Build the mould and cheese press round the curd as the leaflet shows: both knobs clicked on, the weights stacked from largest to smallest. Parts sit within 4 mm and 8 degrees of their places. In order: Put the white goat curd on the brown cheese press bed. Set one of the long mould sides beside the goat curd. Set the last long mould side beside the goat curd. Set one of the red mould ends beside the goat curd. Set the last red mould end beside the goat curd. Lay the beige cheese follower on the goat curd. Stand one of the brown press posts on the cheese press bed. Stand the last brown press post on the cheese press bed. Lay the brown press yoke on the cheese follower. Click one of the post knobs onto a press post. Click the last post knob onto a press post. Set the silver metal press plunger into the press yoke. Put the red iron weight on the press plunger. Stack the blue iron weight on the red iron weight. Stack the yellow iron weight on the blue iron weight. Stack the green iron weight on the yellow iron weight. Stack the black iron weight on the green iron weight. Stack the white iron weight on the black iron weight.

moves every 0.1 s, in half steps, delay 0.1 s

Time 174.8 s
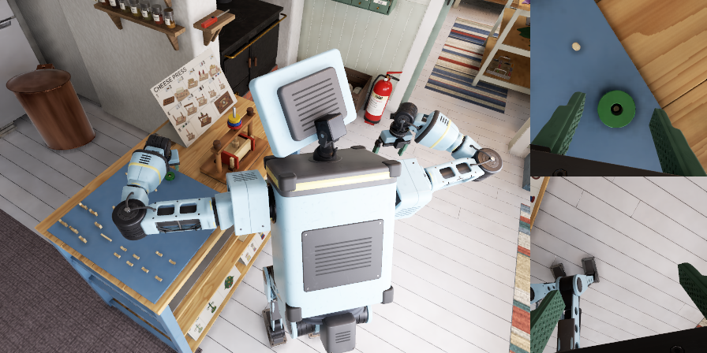C549 R636739487500600500598500520110e696702444 L409762476492595530596500527063e410708383

L500530500
L500520500
L500510500
hold
hold
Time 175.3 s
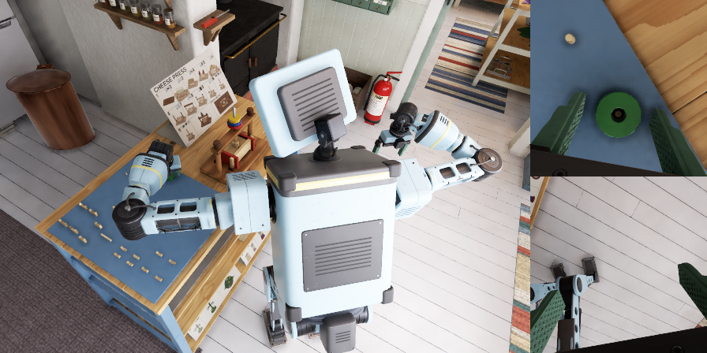C549 R636739487500600500598500520110e696702444 L409767476492595530596500527063e410708383

L500500500500500500468
hold
hold
hold
hold
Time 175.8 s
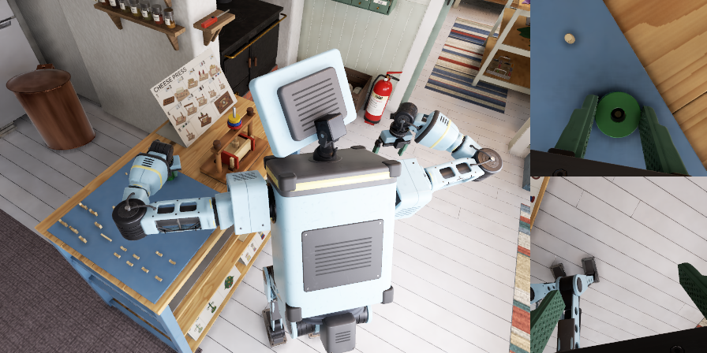C549 R636739487500600500598500520110e696702444 L409767476492595530596500527040e410708383

hold
L500496500
L500478500
L502452501
L504428501
L509414505
L518406510
